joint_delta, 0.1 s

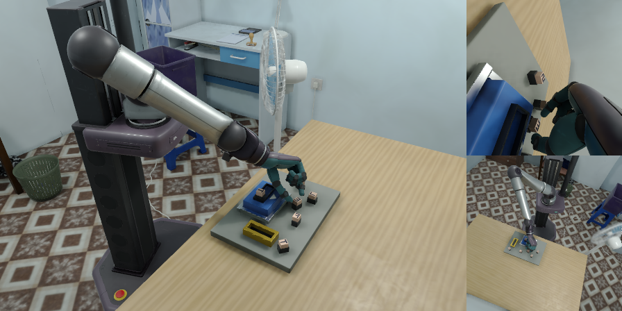R joints 77 57 59 120 9 -11 -125, 531 -153 817, 51 -39 -77, 60 80 0, 16, tips 15 25 124, 15 69 125, 7 44 74, -10 40 66, -21 39 59. Torso joints 607. Camera 566 -908 1424, -21 81 -54, 97 24 -2

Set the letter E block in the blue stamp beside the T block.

R488522488487490494496491t500504500i500493500m500500500r500500500l501500500
